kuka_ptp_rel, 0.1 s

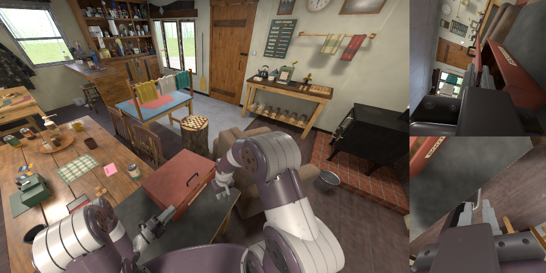R joints -11 4 36 112 0 28 -6, 355 -133 240, 0 0 -100, 27 -96 0, 21. L joints 34 40 84 75 -80 -93 -98, 346 116 163, 70 -72 0, -14 -13 -98, 14. Torso joints 805. Base. Camera 27 -10 892, 77 -10 -63, -13 -99 0

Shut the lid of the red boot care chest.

L: PTP_REL {A1 -0.11, A2 1.21, A3 0.23, A4 -1.34, A5 0.18, A6 0.17, A7 -1.34}
L: GRIP(13.6)
